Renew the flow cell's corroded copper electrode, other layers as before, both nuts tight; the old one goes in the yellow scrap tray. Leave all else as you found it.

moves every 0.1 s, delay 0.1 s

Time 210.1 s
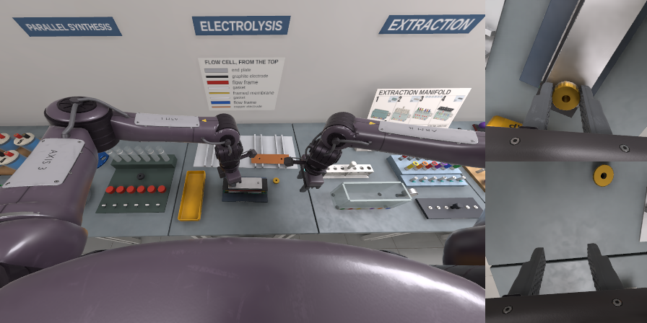C558 R559649315500600500500500600046e617552280 L490656322500600500543500410029e423560307 E500557

L498499499500446500500e503498501
L498499499500459500500
L498499499500480500500
hold
hold
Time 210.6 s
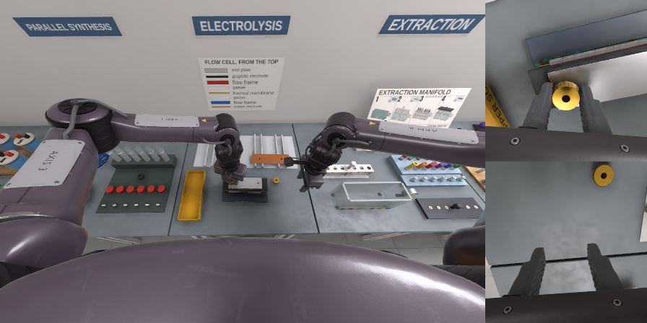C558 R559649315500600500500500600046e617552280 L490656322500600500595500468029e423561306 E500557

L499499499500501500510
L499499499500501500508
hold
hold
L499500498500504500500
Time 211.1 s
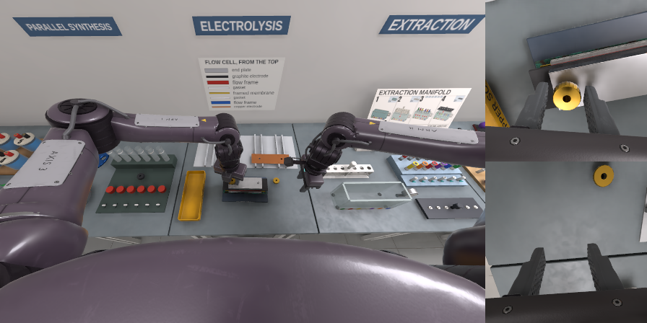C558 R559649315500600500500500600046e617552280 L490656322500600500595500468037e423561306 E500557

L499500498500523500500
L499499498500543500500e505487503
L499499499500552500500
L500499499500554500500
L500499499500554500500
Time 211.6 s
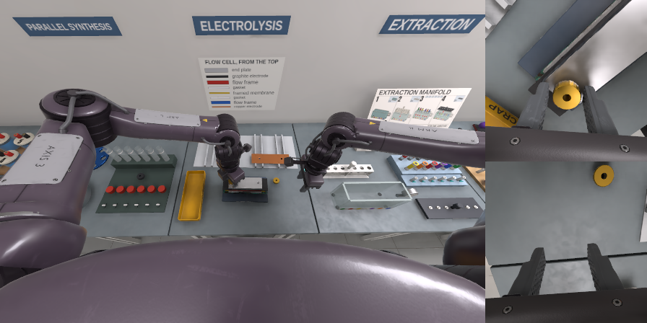C558 R559649315500600500500500600046e617552280 L490656322500600500556500417037e424557307 E500557

L499499499500554500500e508485503
L499500499500554500500
L499499499500554500500
L499499499500554500500e507485501
Re498497504 L499499499500554500500
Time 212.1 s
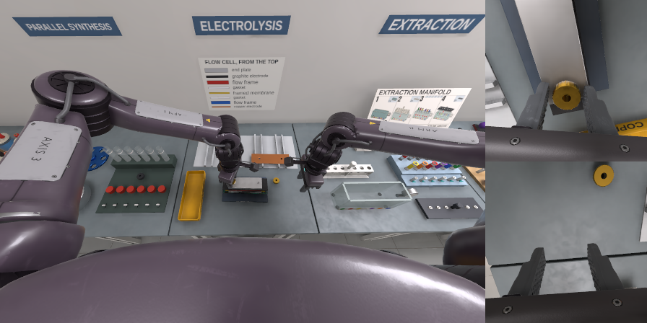C558 R559649315500600500500500600046e617552280 L490656322500600500457500410037e428549308 E500557

R499499499 L499499499500554500500
L499499499500554499500
L498500498500554500500
L499499499500554500500e512484500
L499499499500554500500e509489500
